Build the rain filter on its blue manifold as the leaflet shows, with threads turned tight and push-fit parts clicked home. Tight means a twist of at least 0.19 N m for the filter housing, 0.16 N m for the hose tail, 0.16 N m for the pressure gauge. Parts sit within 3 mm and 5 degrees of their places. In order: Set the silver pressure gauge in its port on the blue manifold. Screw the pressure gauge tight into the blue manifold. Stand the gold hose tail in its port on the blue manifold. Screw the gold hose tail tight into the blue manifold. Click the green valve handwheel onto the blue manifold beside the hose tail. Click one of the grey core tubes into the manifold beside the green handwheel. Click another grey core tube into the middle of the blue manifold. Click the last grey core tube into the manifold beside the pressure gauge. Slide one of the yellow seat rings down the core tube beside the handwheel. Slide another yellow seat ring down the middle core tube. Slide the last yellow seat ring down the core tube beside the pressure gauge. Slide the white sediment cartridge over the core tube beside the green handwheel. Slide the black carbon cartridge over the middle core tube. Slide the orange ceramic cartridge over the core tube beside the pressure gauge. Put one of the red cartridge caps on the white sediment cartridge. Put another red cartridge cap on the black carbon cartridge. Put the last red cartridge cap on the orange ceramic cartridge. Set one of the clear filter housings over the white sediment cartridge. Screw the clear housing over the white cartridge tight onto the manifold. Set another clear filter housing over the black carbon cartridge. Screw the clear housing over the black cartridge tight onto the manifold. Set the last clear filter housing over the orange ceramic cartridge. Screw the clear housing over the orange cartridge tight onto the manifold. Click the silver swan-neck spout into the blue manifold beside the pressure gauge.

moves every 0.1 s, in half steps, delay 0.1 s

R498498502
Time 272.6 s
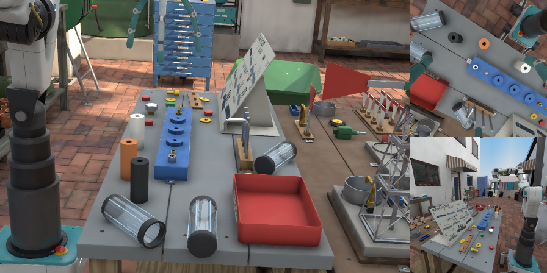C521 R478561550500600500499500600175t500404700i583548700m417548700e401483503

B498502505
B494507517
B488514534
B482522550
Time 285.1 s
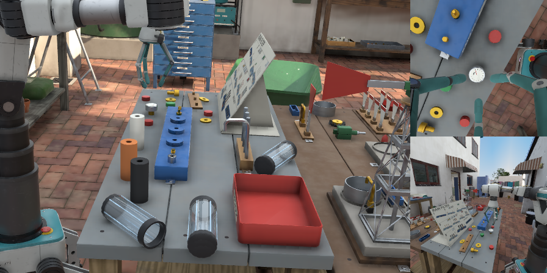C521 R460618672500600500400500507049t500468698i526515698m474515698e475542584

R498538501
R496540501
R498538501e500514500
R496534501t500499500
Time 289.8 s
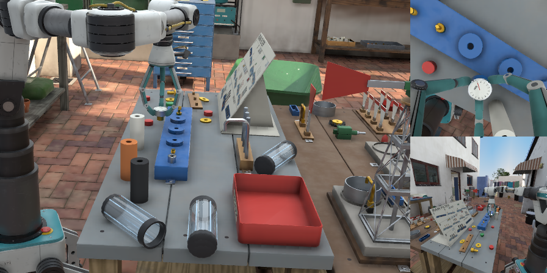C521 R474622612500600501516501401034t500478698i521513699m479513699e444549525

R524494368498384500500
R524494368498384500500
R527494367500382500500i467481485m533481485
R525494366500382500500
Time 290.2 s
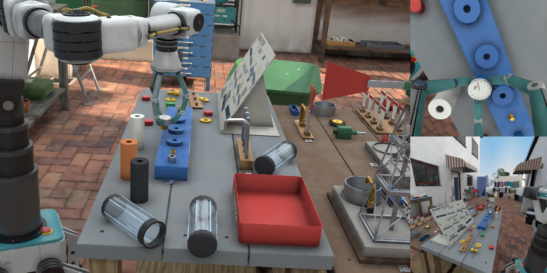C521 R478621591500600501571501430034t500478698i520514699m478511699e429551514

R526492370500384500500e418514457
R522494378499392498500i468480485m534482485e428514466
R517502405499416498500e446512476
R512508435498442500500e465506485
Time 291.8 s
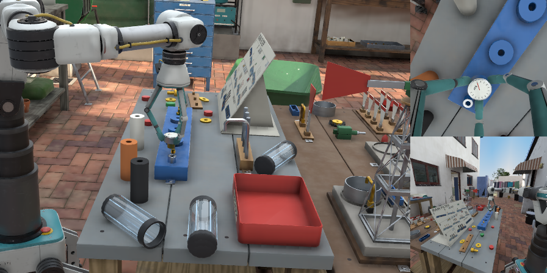C521 R484623564500600500600500503034t500478698i521512699m479513699e415553507

R507498506512500495500
R505502505512500495500
R501508502
R500512502
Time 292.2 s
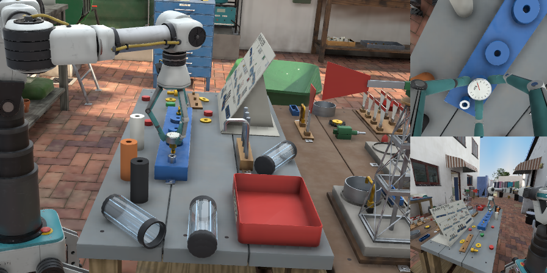C521 R485623565502600505600498503034t500478698i521512699m479513699e413553507

R500512502
R498508501t500522493i466482485
hold
hold
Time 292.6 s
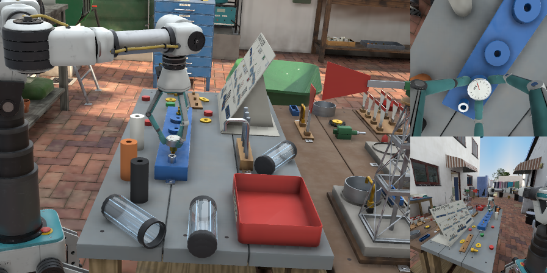C521 R485625565502600506600498503034t500478698i521512699m480513698e413553507

hold
Rt500517495i474486490m525485491
Rt500506499i491495498m509495498
R498496501502500500500t500499500i501500500m499500500
Rt500499500i501501500m499501500
Rt500498500i501501500m499501500
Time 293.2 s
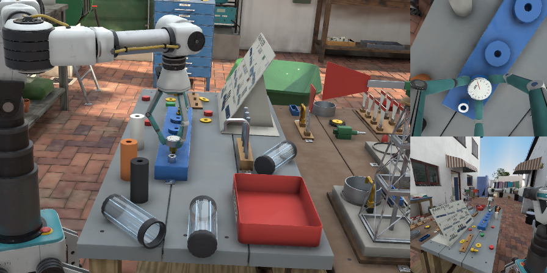C521 R485625565502600506600498503038t500476699i523513700m478513699e413553507

Rt500498500i501501500m499501500
Rt500494500i504503500m495502500
Rt500493500i505503499m494503500
Ri504502500
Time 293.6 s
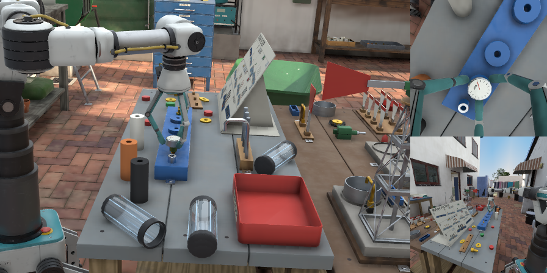C521 R485625565502600506600498503046t500471699i526515700m475515699e413553507

Rt500497501m498501501
R498496501498496500500
R499486504494482501500
R501478504489468501500
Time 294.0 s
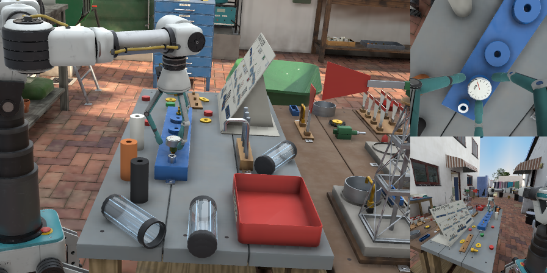C521 R485625565502600506600498504054t500467700i529517699m471517700e413553507

R501486504489466503500
R501502504491476502500
R498510501
hold
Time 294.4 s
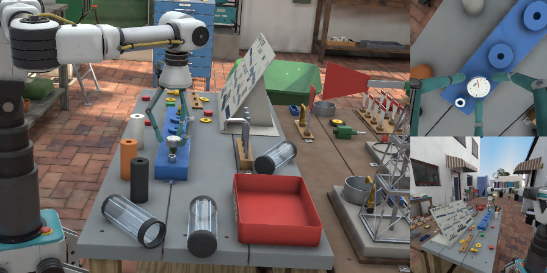C521 R486624565500600501598500519053t500467700i529516699m471517700e417553508

R498500501500498500500
R498498501
hold
hold
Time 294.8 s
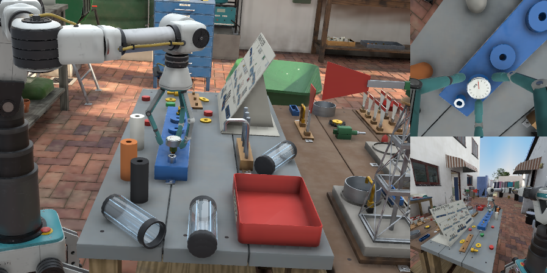C521 R486625565500600500598500521053t500467700i529516699m471517700e417553508

R498496501500502500500t500506500i495497500m505497500
Rt500512500i490495500m510494500
R498496501500504500500t500505499i494497499m506496499
R498498501500512500500t500513496i483491495m517490495
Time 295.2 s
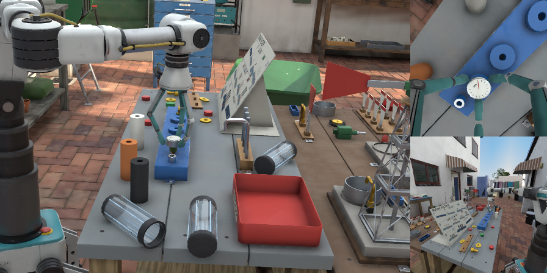C521 R486625565499600501598500520039t500475700i523513700m478513700e417553508

R498498501500548500500t500522492i472484489m528484489
R498498501500588500500t500528490i466480485m534480485
R497496503498622500500
R497496503498638500500t500526492
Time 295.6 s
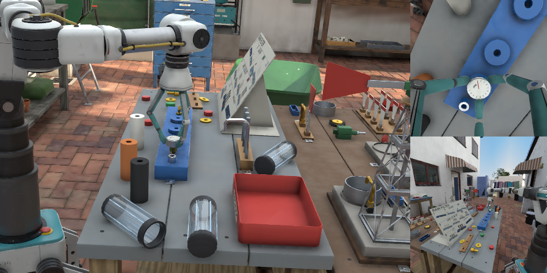C521 R486625565500600501599501483034t500477698i521512699m480513699e417553508

R497496503498644500500m532479486
R498496501500646498500i467481486
R498496501500648498500
R498496501500648498500
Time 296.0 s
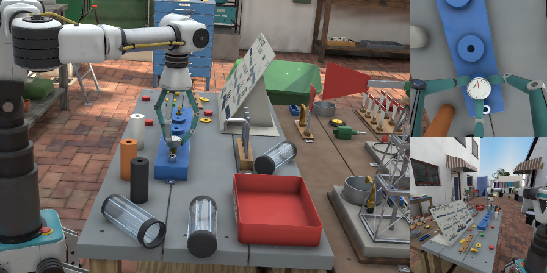C521 R486625565500600500558500419034t500477698i521512699m480513699e417552508

R498496501500648500500
R498496501500646500500
R498496501500646500500
R498496501500646500500
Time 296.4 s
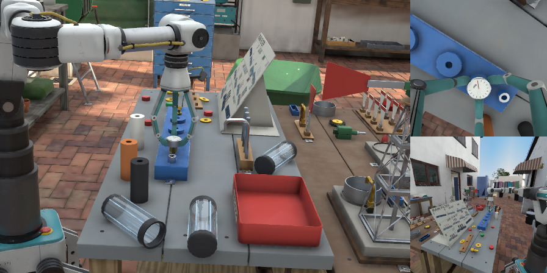C521 R486625565500600500482500402034t500477698i521512699m480513699e417552508

R498496501500646500500
R498496501500646500500t500525492m532478485
R498496501500648500500
R498496501500648500500
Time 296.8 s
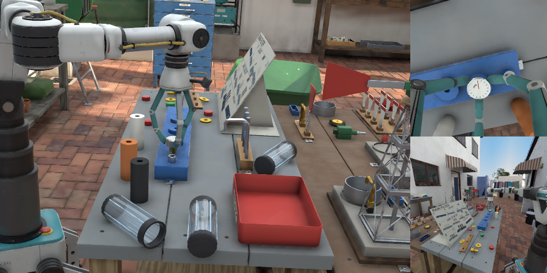C521 R486625565500600500417500444034t500477698i521512699m480512699e417551508

R498496501500648500500
R498496501500646500500
R498496501500646500500
R498496501500646500500
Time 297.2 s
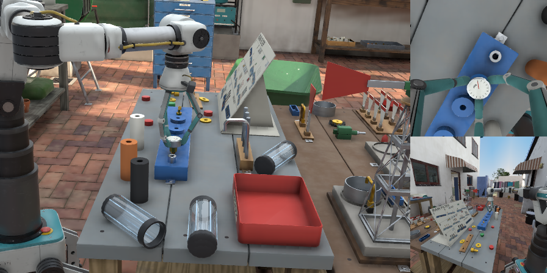C521 R486625565500600500402500520034t500477698i521512699m480512699e417551508

R498496501500646500500
R498496501500646500500
R496496501500648500500
R498496501500648500500
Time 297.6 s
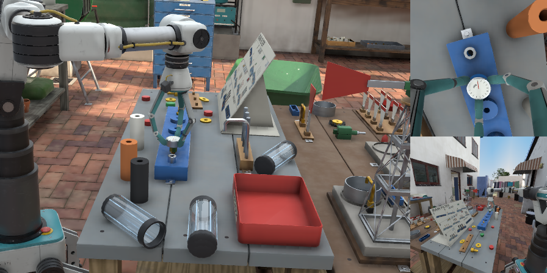C521 R486625565500600500445500584034t500476698i521512699m480512699e417551508

R498496501500648500500
R498496501500646500500
R498496501500646500500
R498496501500638500500
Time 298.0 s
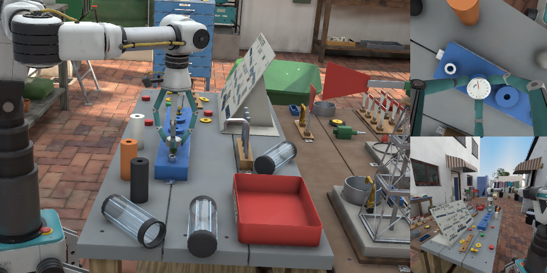C521 R486625565500600500522500598034t500476698i521512699m480512699e417550508

R498496501500602500500
R498496501500560500500
hold
hold
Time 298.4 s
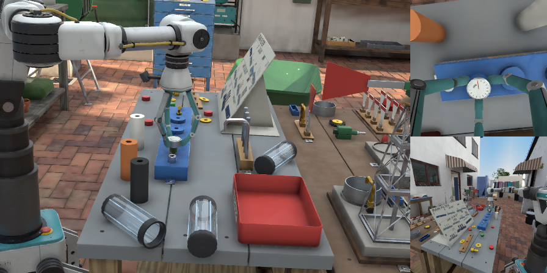C521 R486625565500600500562500579034t500476698i521512699m480512699e417550508

Ri467480486m531477485
hold
Rt500513497i483490494m516488494
R498496501500498500500t500501500i500500501m501500500
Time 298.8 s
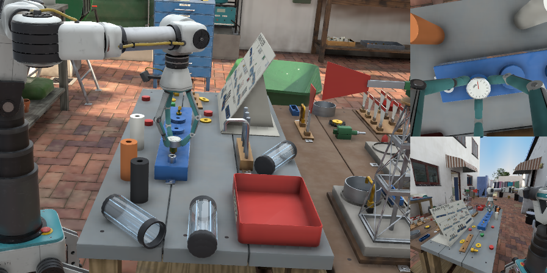C521 R486625565500600500562500578035t500476698i521512699m479512699e417550508

R498496501500496500500t500499500i501501500m500501500
Rt500499500i501501500m499501500
R498498501500472500500t500498499i501501499m499501499
R498498501500432500500t500498500i502501500m498501500
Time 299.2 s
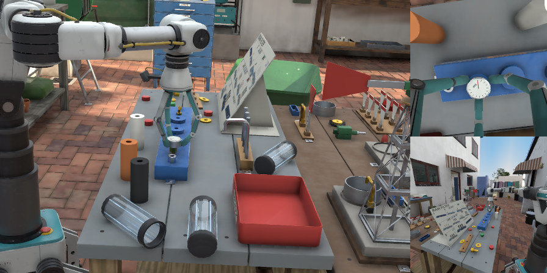C521 R486625565500600500560500580040t500474698i523514699m477513699e417550508

R496498501500392500500t500494500i505502500m495503500
R496496501500368500500t500495501
R498496501500358500500
R498496501500354500500t500499501
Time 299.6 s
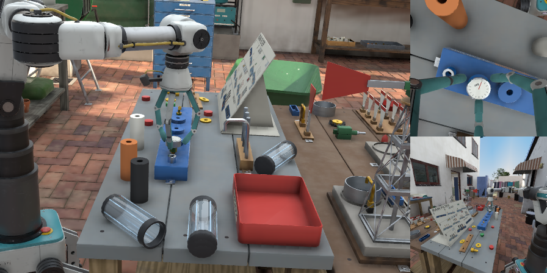C521 R486625565499600500501500600050t500468699i527516699m473516699e417550508

R498498501500354500500
R498498501500354498500
R498496501500354498500
R498496501500352498500
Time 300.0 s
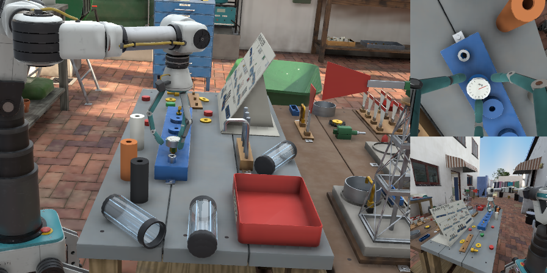C521 R486625565500600500429500571051t500468699i527516699m473516699e417550508

R498496501500352500500
R498498501500352500500
R498498501500354500500e500504498
R498498501500354498500m499500500
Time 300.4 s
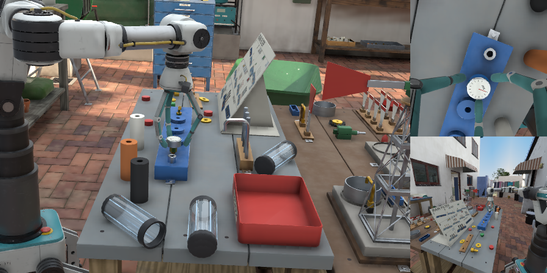C521 R486625565499600500400499498051t500468699i527516699m473516699e417549508

R498496501500354498500
R498496501500354498500
R496496501500354500500
R496498501500354500500
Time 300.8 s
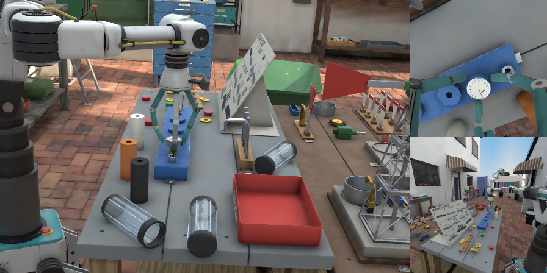C521 R486625565500600500431500428051t500468699i527516699m472516699e417550508

R498498501500354500500
R498498501500354500500
R498496501500354500500e500504498
R498496501500352500500
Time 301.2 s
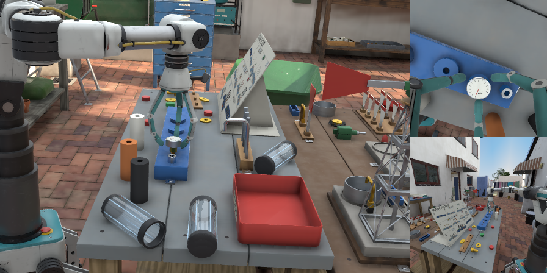C521 R486625565500600500503500400051t500468699i527516699m472516699e417549508

R498496501500352500500
R498498501500352500500
R498498501500354500500
R498498501500354500500
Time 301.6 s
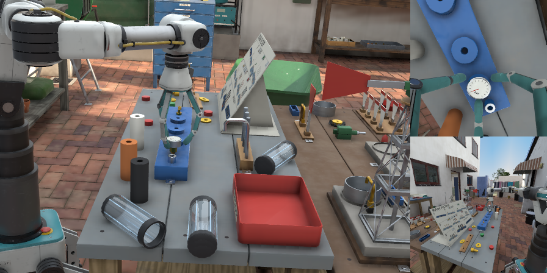C521 R486625565500600500574500433051t500468699i527516699m472516699e417550508

R498496501500354500500
R498496501500354500500
R498496501500378500500
R498498501500420500500
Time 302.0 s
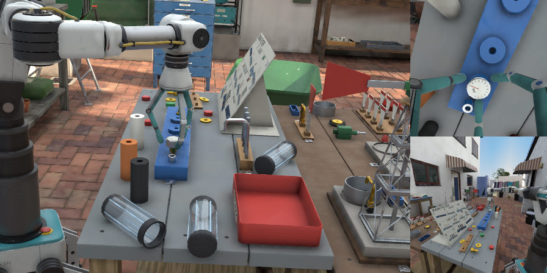C521 R486625565500600500600500504051t500468699i527516699m472516699e417549508

hold
R498498501500486500500
hold
hold
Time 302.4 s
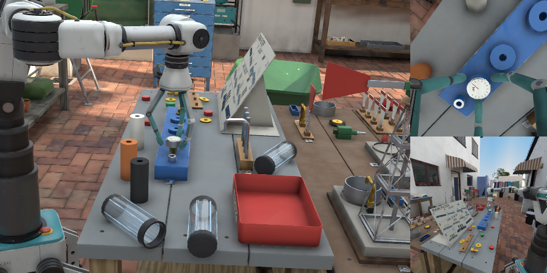C521 R486625565500600500598500521051t500468699i527516699m472516699e417549508

hold
Rt500503500i498499500m502499500
R498496501500502500500t500508500i494496500m507496500
R498496501500504500500t500501500i499500500m501499500
R498496501500512500500t500508498i490494498m510494498
R498498501500548500500t500502500i499500500m501499500
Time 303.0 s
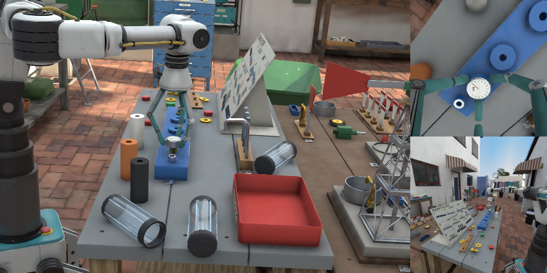C521 R486625565500600500598500520043t500472699i524514699m476514699e417549508

R498498501500588500500t500504501i497498501m503498501
R498498501500622498500t500505499i492496498m507496498
R498498501500638498500t500516495i478489493m521487493
R498498501500644500500t500525490i467482486m532480486
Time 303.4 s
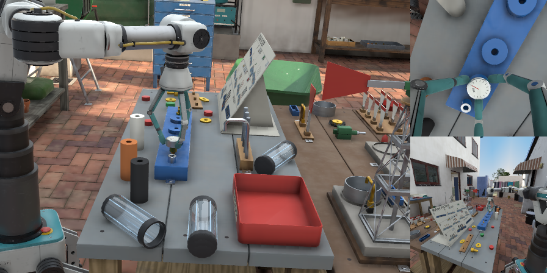C521 R486625565500600500597500475037t500475699i522512699m479513699e417549508

R498496501500646500500t500526491i467482486m532480486
R498496501500648500500i467482486
R498496501500648500500t500524492
R498496501500648500500
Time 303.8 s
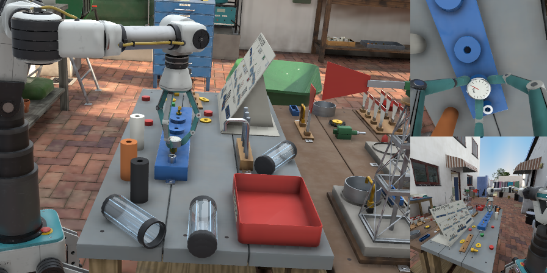C521 R486625565500600500550500413034t500477698i521512699m480513699e417549508

R498496501500646500500
R498496501500646500500
R496496501500646500500e499504498
R496496501500646500500
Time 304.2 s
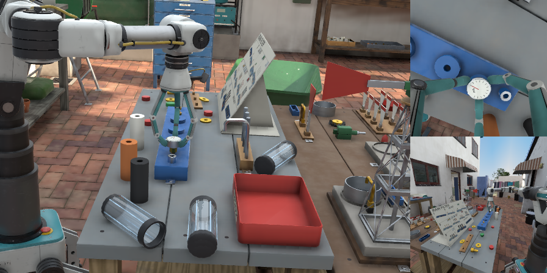C521 R486626565500600500473500404034t500477698i521512699m480513699e417549508

R496496501500648500500
R498496501500648500500
R498496501500648500500
R498496501500646500500
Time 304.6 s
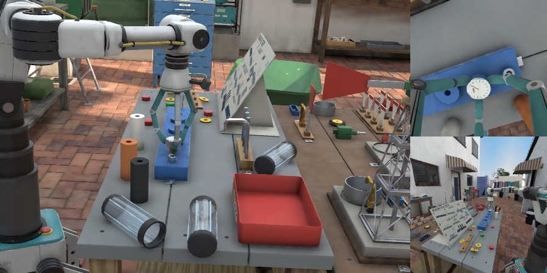C521 R486626565500600500412500452034t500477698i521512699m480513699e417549508

R498496501498646500500i467483486m531479486
R498496501498646500500
R498496501500646500500
R498496501500646500500
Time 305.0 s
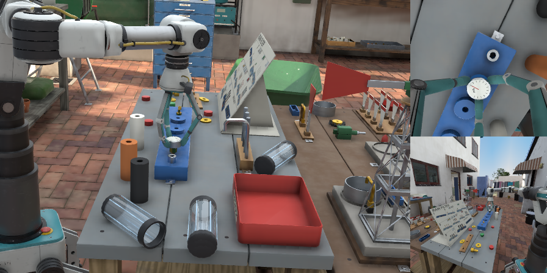C521 R486626565500600500404500529034t500477698i520512699m479513699e417549508

R498496501500648500500
R498496501500648500500e500506498
R498496501500646500500
R498496501500646500500
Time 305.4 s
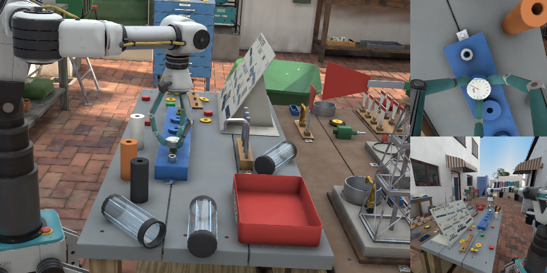C521 R486626565499600500454500589034t500477698i520512699m479513699e417549508

R498496501498646500500
R498496501498648500500
R498496501498640500500
R498496501500602500500
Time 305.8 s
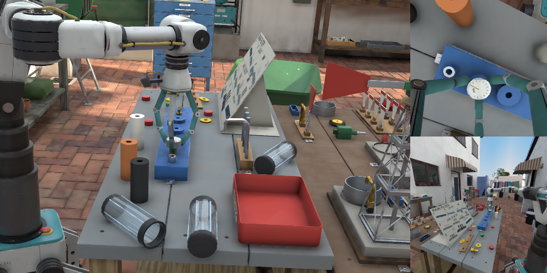C521 R486626565500600500531500595034t500477698i520512699m479513699e417549508

R498496501500560500500
hold
hold
hold
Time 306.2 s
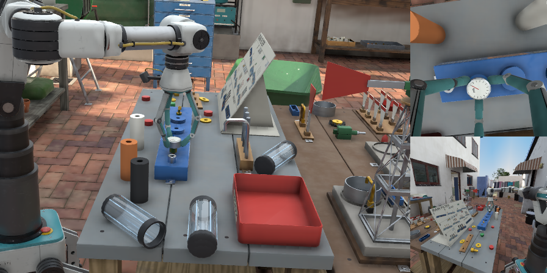C521 R486626565500600500562500578034t500477698i520512699m479513699e417549508

hold
R498496501500498500500t500512496i482491494m516489494
R498496501500496500500t500499500i500500501m500500501
Ri501500500m499500500
R498496501500488500500t500499500i501501500m499501500
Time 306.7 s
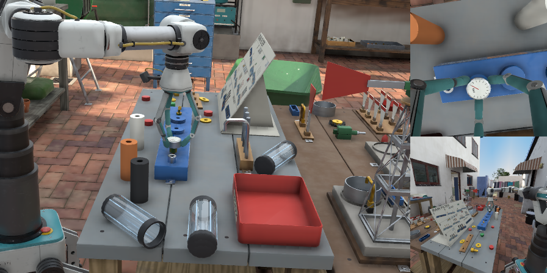C521 R486626565500600500561500579037t500475698i522513699m478513699e417549508

R498496501500452500500t500499500i501501499m499501499
R498496501500410500500t500498500i502501500m498501500
R498496501500378500500t500494500i505502500m496503500
R498498501500362500500m496502500
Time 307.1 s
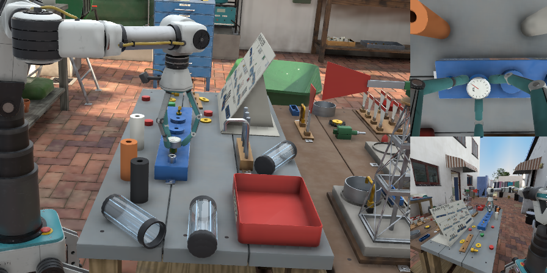C521 R486626565499600500537500593042t500473699i523514699m476514699e417549508

R498498501500356500500t500496500
R498498501500354500500t500499501
R498496501500354498500m499500501
R498496501500354498500e499504498
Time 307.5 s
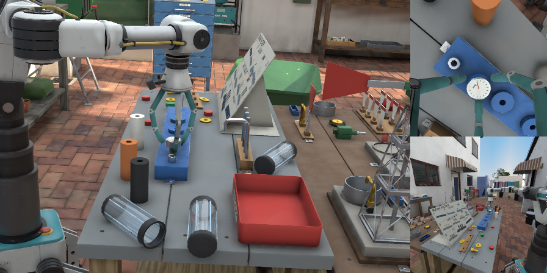C521 R486626565499600500462500592051t500468699i527516699m473516699e417549508

R498496501500354498500
R498496501500352500500
R498498501500352500500
R498498501500354500500
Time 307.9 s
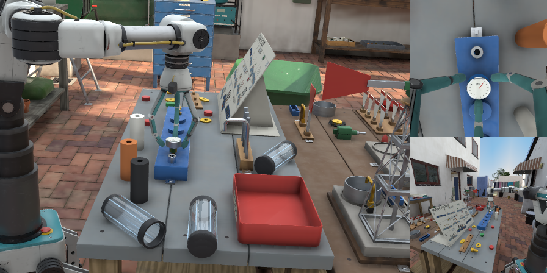C521 R486625565500600500407500537051t500468700i527516699m472516700e417549508

R498498501500354500500
R496496501500354498500
R496496501500354498500
R496498501500354498500
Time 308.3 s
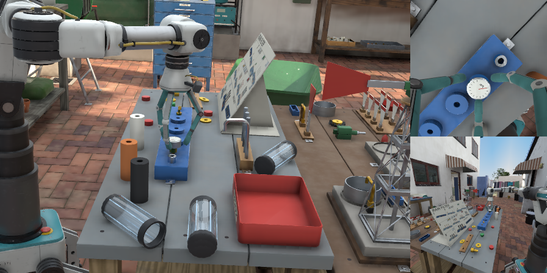C521 R486626565500600500409500460051t500468700i527516699m472516700e417549508

R498498501500354500500
R498498501500352500500
R500496502500352500500e500506498
R498496501500354500500
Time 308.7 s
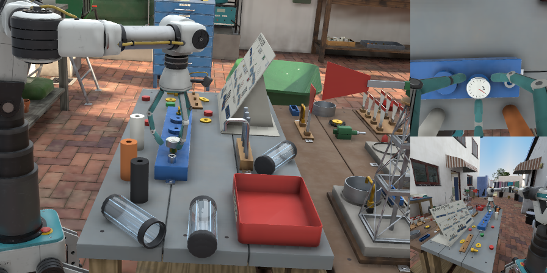C521 R486626565500600500465500406051t500468700i527516699m472516700e417549508

R498496501500354500500
R498498501500354500500
R498498501500354500500
R498498501500354500500
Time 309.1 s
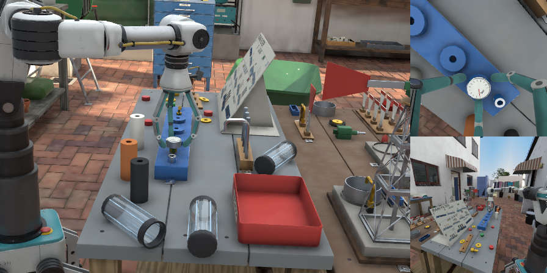C521 R486626565500600500542500409051t500468700i527516699m472516700e417549508

R498496501500354500500
R498496501500352500500
R498496501500352500500
R498498501500360500500
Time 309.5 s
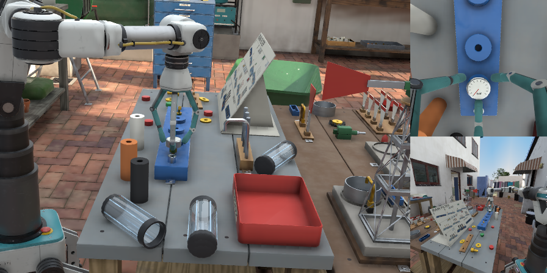C521 R486626565500600500594500467051t500468700i527516699m472516700e417549508

R498498501500398500500
hold
R498496501500476500500
hold
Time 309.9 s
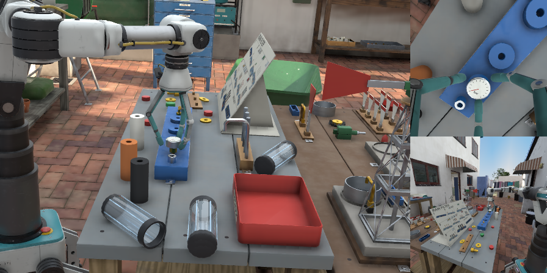C521 R486626565500600500598500520051t500468700i527516699m472516700e417549508

hold
hold
hold
R498498501500502500500t500506500i496498501m505497500
Rt500511500i491495501
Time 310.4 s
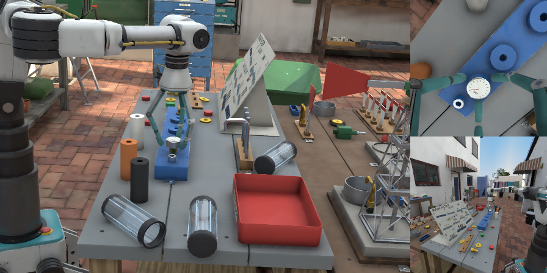C521 R486625565500600500598500522049t500469700i527516699m473516700e417549508

R498498501500504500500t500505500i492495500m505497500
R496498501500512500500m505497500
R498498501500548500500t500506498i493496497m507496498
R498498501500590500500t500518495i480489493m519489493e499506498
